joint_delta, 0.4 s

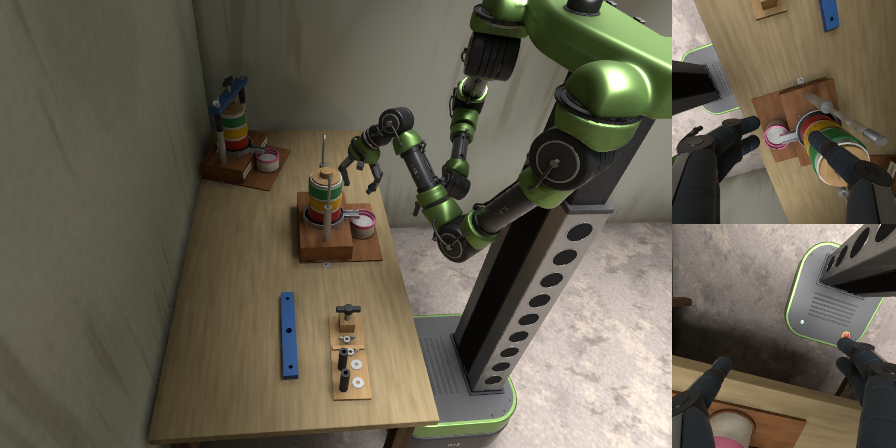R joints -70 -53 126 -26 -103 -41, 121 -251 75, 0 0 -100, -38 93 0, 115, tips 0 -67 145, 12 65 147, -12 65 147. L joints -57 18 113 -24 -95 -156, 396 -167 321, 4 2 -100, 93 -38 3, 52, tips 0 35 146, 12 -34 147, -12 -34 147. Torso joints 649. Base. Camera 612 874 1135, -11 -73 -68, -99 10 6

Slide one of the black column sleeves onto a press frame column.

R499500500500500501501t500500500i500500500m500500500 L589361615499512523501t500500500i500500500m500499500 B500500500
